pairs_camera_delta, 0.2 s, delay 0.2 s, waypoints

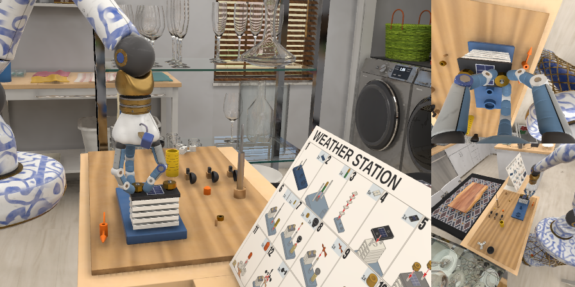R -156 82 951, -3 96 27, -99 -7 13, 21, tips 0 -20 146, 14 8 145, -11 15 145. Base. Camera 1336, 3 -96 -27

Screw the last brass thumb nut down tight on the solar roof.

position x=+0 y=+0 z=+2 rotation rx=+1.0 ry=-29.4 rz=-8.3 grip=+4 thumb thumb_x=+0 thumb_y=-2 thumb_z=+0 index index_x=+2 index_y=+2 index_z=+0 middle middle_x=-4 middle_y=-3 middle_z=+1 | base forward=+0 left=+0 turn_left=+0.0
